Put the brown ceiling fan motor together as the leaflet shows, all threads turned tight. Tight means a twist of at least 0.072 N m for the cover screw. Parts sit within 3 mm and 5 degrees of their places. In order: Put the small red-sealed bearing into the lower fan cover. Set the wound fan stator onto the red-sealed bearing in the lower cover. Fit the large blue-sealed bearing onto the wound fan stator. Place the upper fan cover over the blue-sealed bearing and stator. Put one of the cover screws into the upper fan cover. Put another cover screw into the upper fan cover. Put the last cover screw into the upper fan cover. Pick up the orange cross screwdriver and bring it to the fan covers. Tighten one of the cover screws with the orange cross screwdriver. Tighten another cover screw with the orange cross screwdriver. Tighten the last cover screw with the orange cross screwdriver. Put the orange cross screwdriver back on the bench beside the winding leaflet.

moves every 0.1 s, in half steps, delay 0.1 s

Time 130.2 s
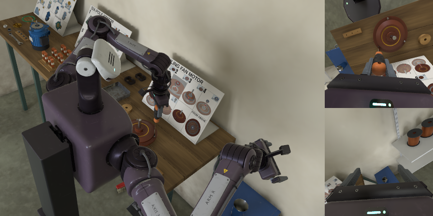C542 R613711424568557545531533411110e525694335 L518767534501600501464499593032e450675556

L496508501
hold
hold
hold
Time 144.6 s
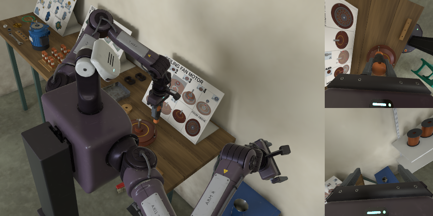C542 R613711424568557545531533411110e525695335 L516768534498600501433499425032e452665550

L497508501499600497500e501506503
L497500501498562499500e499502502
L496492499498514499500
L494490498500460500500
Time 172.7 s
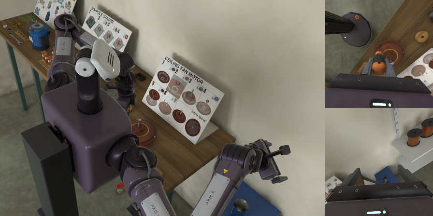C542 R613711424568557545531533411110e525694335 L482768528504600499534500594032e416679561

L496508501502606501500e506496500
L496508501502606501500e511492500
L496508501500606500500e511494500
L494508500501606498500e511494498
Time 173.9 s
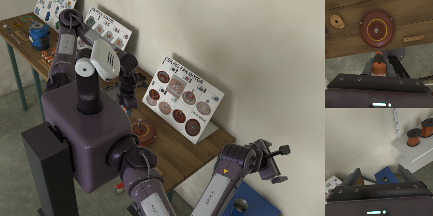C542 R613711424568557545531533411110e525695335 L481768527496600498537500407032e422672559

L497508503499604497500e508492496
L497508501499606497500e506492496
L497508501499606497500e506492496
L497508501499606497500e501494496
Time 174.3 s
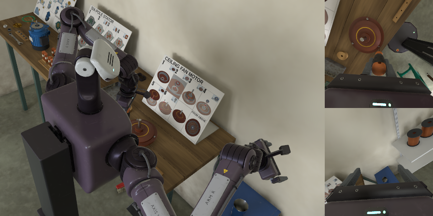C542 R613711424568557545531533411110e525694335 L481768528496600502459500409032e423669558

L497508501499606497500e499494496
L498508499498606499500e499508504
L498508499500598500500e496520511
L498500499498562499500e492512506
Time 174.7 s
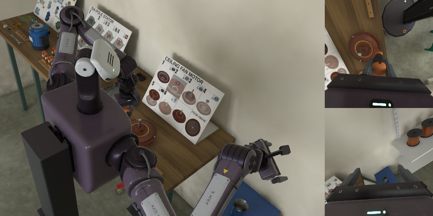C542 R613711424568557545531533411110e525694335 L481768528498600504406500465032e423668558

L496492501498516499500
L496490499498460499500
L496492499500416500500
L496498499500398500500e508504503
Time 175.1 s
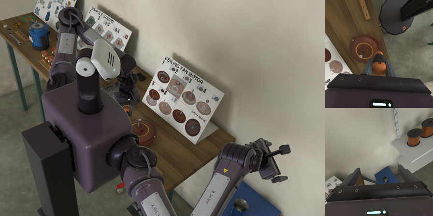C542 R613711424568557545531533411110e525695335 L481767528498600503409499459032e421670558

L496500499500396500500
L498500499500398500500e504500499
L498498499501398498500
L496498499503396499500e497506503
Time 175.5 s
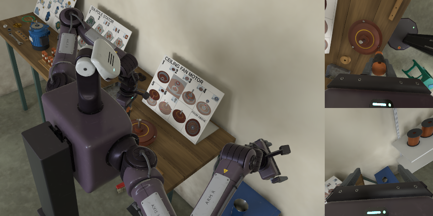C542 R613711424568557545531533411110e525694335 L481767528496600501465499406032e422671559

L496500499500396500500
L498500499500396500500e494510504
L498500499500396500500
L498498499500396500500
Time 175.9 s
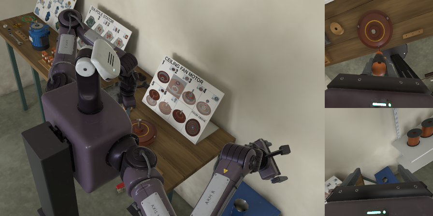C542 R613711424568557545531533411110e525695335 L481767528497600498543500410032e421673559

L498498499500396500500e492510504
L498500499500396500500
L498500499500396500500
L497498501500396500500e490508503
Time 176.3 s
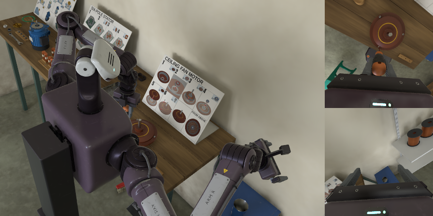C542 R613711424568557545531533411110e525695335 L481767528499600496595500468032e418676560

L497498501500396500500
L498500499500396500500
L498500499500396500500e496506501
L497498501500396500500
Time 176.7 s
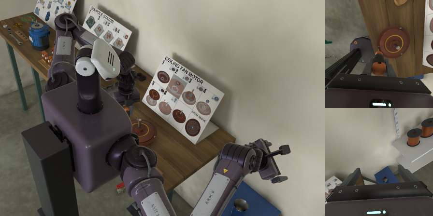C542 R613711424568557545531533411110e525694335 L481767528502600497589500546032e416678561

L497498501500396500500
L497500501500396500500e504502501
L497500501500396500500
L497498501500396500500
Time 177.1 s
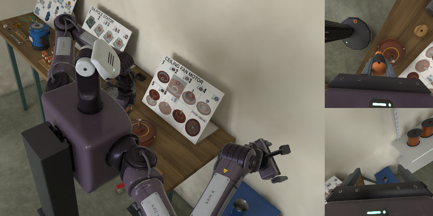C542 R613711424568557545531533411110e525695335 L481767528504600499528500596032e416679561

L498500499500404500500e508494501
L498502499500440500500
L496504501
L496508501
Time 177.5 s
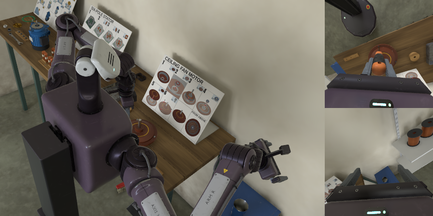C542 R613711424568557545531533411110e525694335 L482767528503600501472500596032e417679561

L496512501
hold
L496508501
hold
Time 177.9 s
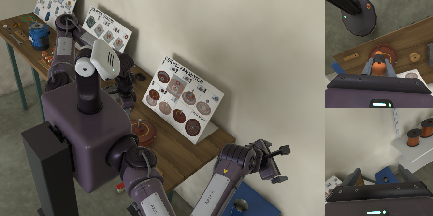C542 R613711424568557545531533411110e525694335 L482768528504600501472500596032e417679562

hold
L496508501500544500500e503494497
L496508501500588500500e499494497
L496508499500604500500e500498500
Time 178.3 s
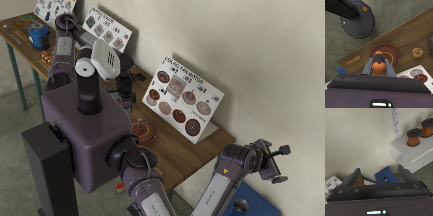C542 R613711424568557545531533411110e525694335 L482768528504600500495500600032e417679561

L496508499502606501500e506496500
L496510501502606501500e506496500
L496510501500606500500e506498500
L496510501500606500500e508496501
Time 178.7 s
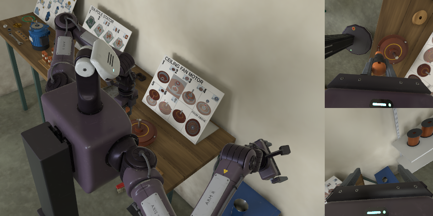C542 R613711424568557545531533411110e525695335 L482768527503600497568500573032e416677561

L494510500501606498500e509494499
L493510502501606498500e510492497
L495510502501606498500
L496510501503606499500
